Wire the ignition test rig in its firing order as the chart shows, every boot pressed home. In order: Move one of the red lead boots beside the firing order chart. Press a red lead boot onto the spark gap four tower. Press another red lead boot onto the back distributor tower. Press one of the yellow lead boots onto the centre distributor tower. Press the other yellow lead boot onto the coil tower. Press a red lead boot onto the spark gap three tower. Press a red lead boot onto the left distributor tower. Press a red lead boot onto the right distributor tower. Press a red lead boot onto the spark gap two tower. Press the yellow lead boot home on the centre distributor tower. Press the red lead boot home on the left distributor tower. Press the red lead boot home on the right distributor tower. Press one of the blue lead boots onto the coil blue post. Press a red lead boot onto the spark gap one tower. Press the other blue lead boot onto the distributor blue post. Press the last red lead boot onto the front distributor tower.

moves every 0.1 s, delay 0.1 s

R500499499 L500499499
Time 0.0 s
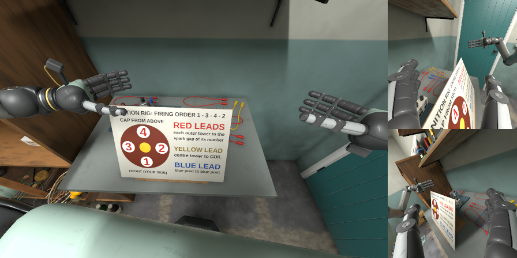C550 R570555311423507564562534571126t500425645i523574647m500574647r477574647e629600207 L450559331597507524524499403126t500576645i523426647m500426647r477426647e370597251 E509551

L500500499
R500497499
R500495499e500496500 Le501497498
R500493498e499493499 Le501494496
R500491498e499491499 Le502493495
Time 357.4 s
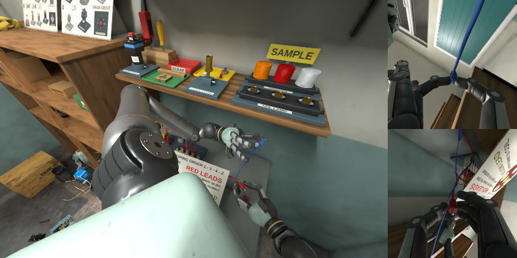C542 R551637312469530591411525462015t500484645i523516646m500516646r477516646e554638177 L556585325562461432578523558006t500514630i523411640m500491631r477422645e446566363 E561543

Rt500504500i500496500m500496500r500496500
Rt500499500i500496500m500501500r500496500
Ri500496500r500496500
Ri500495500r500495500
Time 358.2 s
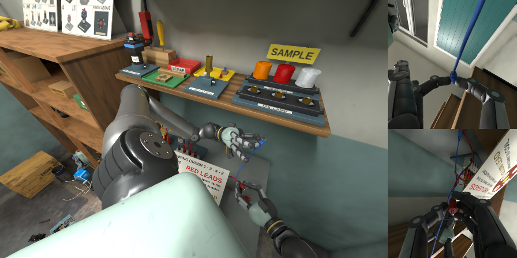C542 R551637312469530591411525462014t500484645i523506647m500516647r477506647e554638177 L556585325562461432578523558006t500514630i523411640m500491631r477422645e446566363 E561543

Rt500501500i500499500m500498500r500499500
Rt500504500i500499500m500495500r500499500
Rt500502499i500499500m500498499r500499500
Rt500506498i500497499m500496499r500497499
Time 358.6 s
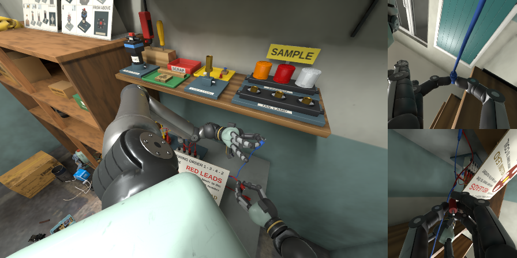C542 R551637312469530591411525462012t500485645i523505646m500515647r477505646e554638177 L556585325562461432578523558006t500514630i523411640m500491631r477422645e446566363 E561543

Rt500509496i500495498m500495497r500495498
Ri500496498r500496498
Rt500508497i500496499m500492497r500496499
Rt500506498m500491497
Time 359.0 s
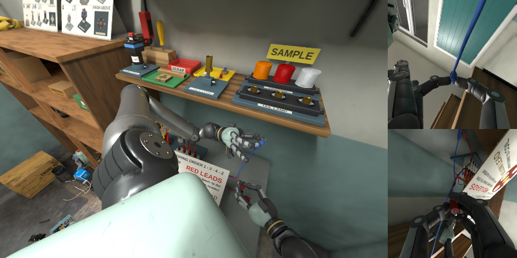C542 R551637312469530590411525462010t500488643i523501645m500516647r477501645e554638177 L556585325562461432578523558006t500514630i523411640m500491631r477422645e446566363 E561543

Rm500490497
hold
R500500498t500506498
R500506498499500501500m500490497
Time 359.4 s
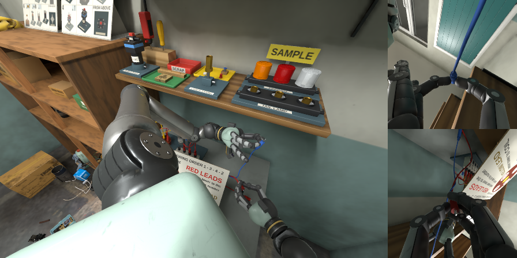C542 R551637312469530590411525462010t500488644i523499645m500516647r477499645e554638177 L556585325562461432578523558006t500514630i523411640m500491631r477422645e446566363 E561543

R500512497497500502500 L499498497
R499519496494501502500 L499495495498499499500
R500524495493501502500 L498491492496499498500
R500529494492501503500 L497487489494499497500
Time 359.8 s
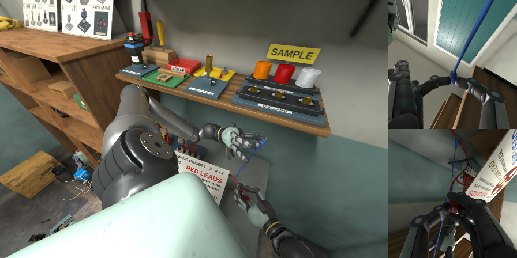C542 R551645311469535588410519461010t500489644i523499645m500516647r477499645e554638176 L555583324562458434578524558006t500514630i523411640m500491631r477422645e446566363 E561543

R501531494491501503500i500499500m500488496r500499500 L497484487493499496500
R501533494490501503500e499501503 L497483485493499495500
R501534493490501503500 L497483486493500496500
R501534493491502503500 L497482487493500496500
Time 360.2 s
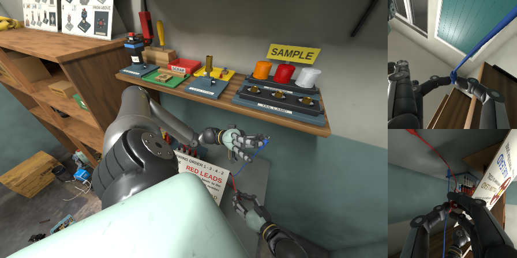C542 R551659308468545583409509460009t500489644i523499645m500515647r477499645e553638177 L554577319560448439579525556006t500514630i523411640m500491631r477422645e447568363 E561543

R502533493491502502500t500507498i500498499 L497482487493500496500
R501533493490501502500 L497482486493500496500
R502533493490502502500 L497482487494500497500
R503533493490502502500 L498484489494501497500
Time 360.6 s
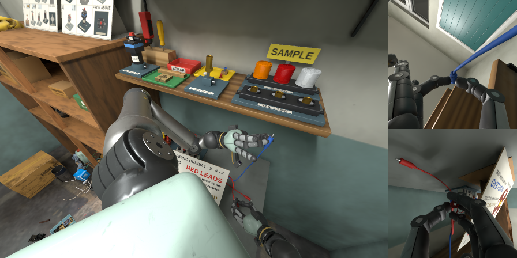C542 R552674306469555577407500463008t500489644i523498645m500515647r477498645e554638178 L553569314557439445580526554006t500514630i523411640m500491631r477422645e448570363 E561543

R502532493491502501500i500498499m500489496r500499499e499500507 L498485490495501497500
R502529494492502501500t500503499i500501500m500490497r500500501e498500507 L498488491496501498500
R502526494492502500500e500500507 L498491493
R502521494493501500500r500501501e502500506 L499494495499500499500
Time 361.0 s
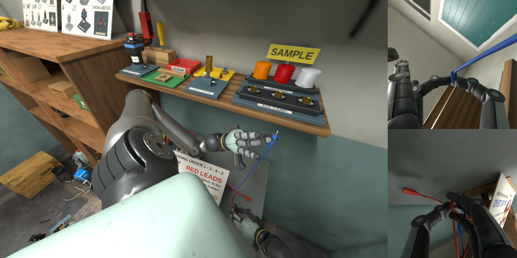C542 R553688303470564571406494465008t500489644i523498645m500515647r477499645e554638180 L552564311555434448582527551006t500514630i523411640m500491631r477422645e449571363 E561543

R501515495495501500500i500499500
R501508497
hold
L499499498
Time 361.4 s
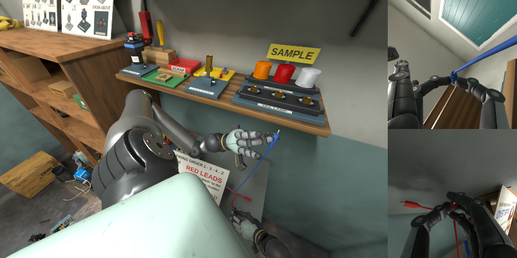C542 R554692302470567568406492466009t500488645i523498645m500515647r477499645e554638181 L552564311554433449582527551006t500514630i523411640m500491631r477422645e449571363 E561543

hold
hold
hold
L500499497
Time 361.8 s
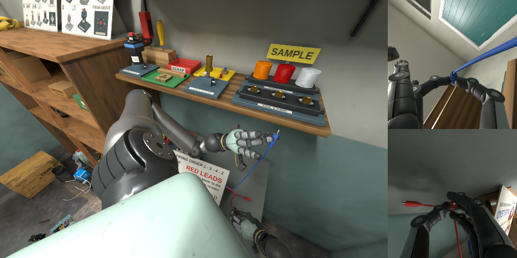C542 R554692302470567568406492467010t500488645i523498645m500515647r477499645e554638181 L552564311554433448582527551005t500514630i523411640m500491631r477422645e449571363 E561543

L500499496
hold
hold
hold
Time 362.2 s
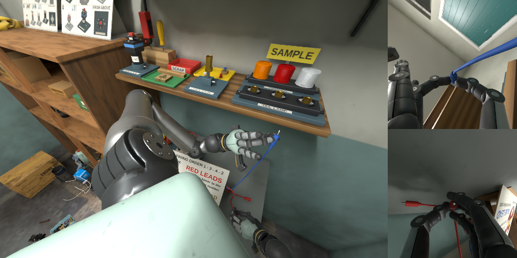C542 R554692302470567568406492467010t500488645i523498645m500515647r477499645e554638181 L552564311554434448582527551005t500514630i523411640m500491632r477422645e449571363 E561543

L500499498
hold
hold
hold
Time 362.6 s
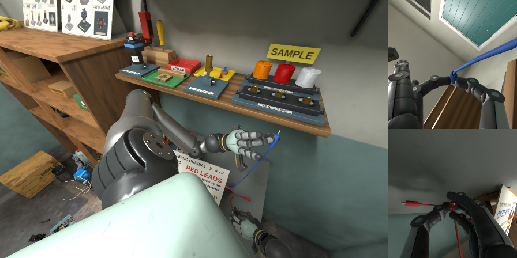C542 R554692302470567568406492467010t500488645i523498645m500515647r477499645e554638181 L553564311554434448582527551005t500514630i523411640m500491632r477422645e449571363 E561543

hold
hold
hold
hold
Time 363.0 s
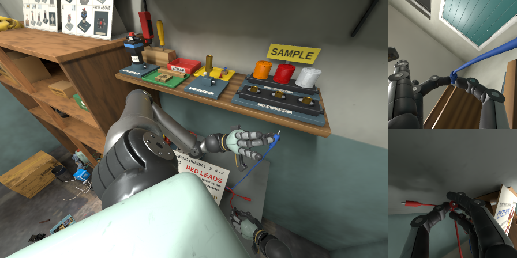C542 R554692302470567568406492467010t500488645i523498645m500515647r477499645e554638181 L553564311554434448582527551005t500514630i523411640m500491632r477422645e449571363 E561543

hold
hold
hold
hold
